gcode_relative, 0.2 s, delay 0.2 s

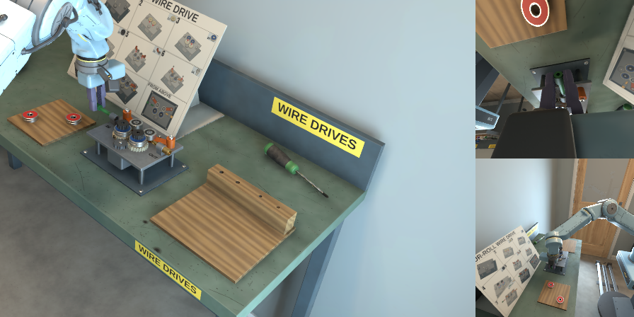R 641 273 78, 0 -7 -100, 100 0 0, 12. Base. Camera -4 -545 707, 68 44 -59, 62 -78 14

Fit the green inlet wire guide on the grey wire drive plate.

G91 G1 X0.1 Y-2.1 Z0.1 A0.0 B0.0 C0.0 S0.0
